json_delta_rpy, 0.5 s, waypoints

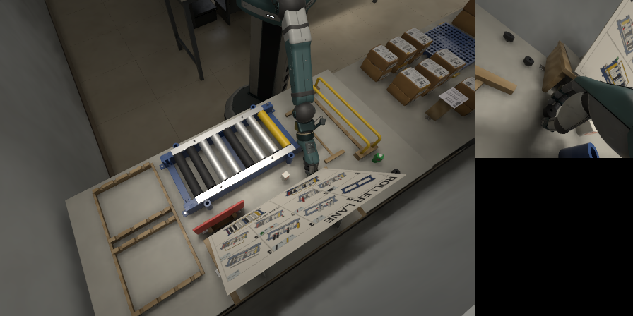R 569 576 18, 8 9 -99, 67 73 12, 26, tips 15 26 125, 24 68 125, 7 66 125. Base. Camera 1039 593 902, -34 -28 -90, -59 81 -3

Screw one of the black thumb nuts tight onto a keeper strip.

{"arm": {"position": {"x": 0.3, "y": 0.1, "z": -0.4}, "rotation": {"roll": 0.1, "pitch": 0.0, "yaw": 0.1}, "grip": 0.08, "thumb": {"thumb_x": 0.6, "thumb_y": 10.0, "thumb_z": -1.8}, "index": {"index_x": 0.0, "index_y": -5.2, "index_z": 0.5}, "middle": {"middle_x": -0.4, "middle_y": -6.5, "middle_z": -1.0}}}
